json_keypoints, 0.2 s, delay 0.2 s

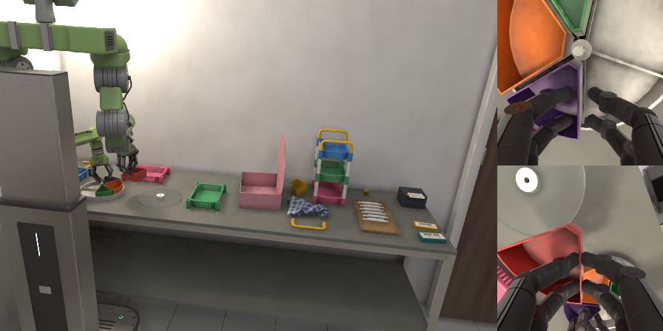R 431 -73 905, 0 0 -100, -87 49 0, 0, tips 18 -6 146, 18 7 146, -18 7 146, -18 -6 146. L 512 102 806, 4 -10 -99, -33 94 -11, 16, tips 18 16 147, 18 -16 147, -18 -17 147, -18 15 146. Base. Camera -1259 -862 1635, 93 10 -35, 13 -99 5
{"right": {"points": [430.9, -73.6, 1024.9, 439.3, -78.2, 904.8, 421.9, -68.4, 904.9], "thumb": [18.3, -6.0, 146.1], "index": [18.4, 7.2, 146.3], "middle": [-18.4, 7.1, 145.9], "ring": [-18.4, -6.0, 145.9]}, "left": {"points": [507.2, 113.4, 925.2, 506.2, 118.8, 804.0, 518.0, 84.8, 807.8], "thumb": [18.4, 16.0, 146.7], "index": [18.4, -16.2, 146.8], "middle": [-18.4, -16.8, 147.0], "ring": [-18.4, 15.5, 145.9]}, "base": [0.0, 0.0, 0.000]}

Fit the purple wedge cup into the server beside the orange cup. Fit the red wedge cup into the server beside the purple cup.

{"right": {"points": [430.8, -73.5, 1024.9, 439.4, -78.2, 904.9, 422.0, -68.3, 904.9], "thumb": [18.3, 9.5, 138.0], "index": [18.4, -15.5, 134.2], "middle": [-18.4, -15.3, 133.5], "ring": [-18.4, 16.8, 132.1]}, "left": {"points": [508.8, 118.8, 975.5, 508.2, 124.2, 854.2, 518.2, 89.6, 858.0], "thumb": [18.4, 16.4, 146.1], "index": [18.4, -15.8, 146.9], "middle": [-18.4, -16.6, 147.2], "ring": [-18.4, 15.5, 146.9]}, "base": [0.1, 0.0, 0.000]}
